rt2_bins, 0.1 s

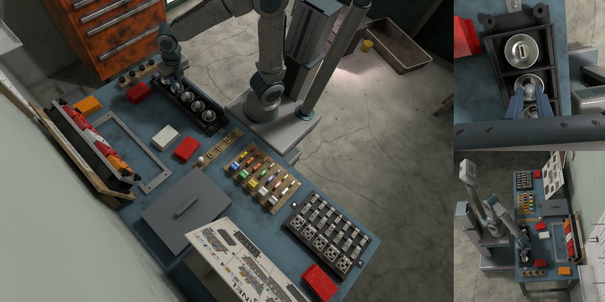R 312 -266 57, 0 0 -100, -100 9 0, 19. Base. Camera 713 377 873, -36 -30 -88, -71 70 5

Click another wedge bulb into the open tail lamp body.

0 127 128 128 128 128 128 235 128 128 128
